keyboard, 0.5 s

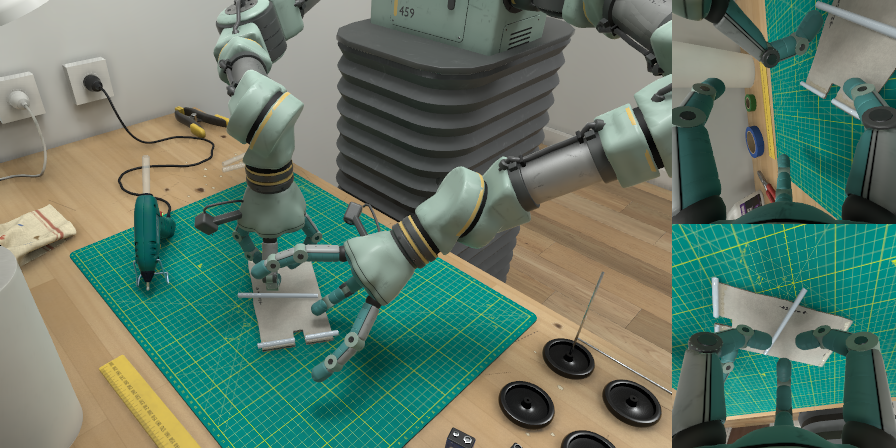R -79 486 569, 0 100 0, 1 0 100, 30, tips 0 -23 132, 20 11 133, -20 12 133. L -36 458 455, -80 57 -16, 25 58 77, 140, tips 0 78 146, 67 -39 146, -67 -39 147. Camera 539, 1 58 82, 100 -1 0

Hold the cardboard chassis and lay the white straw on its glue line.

R> d1 f26 w2 q1 L> f16 s2
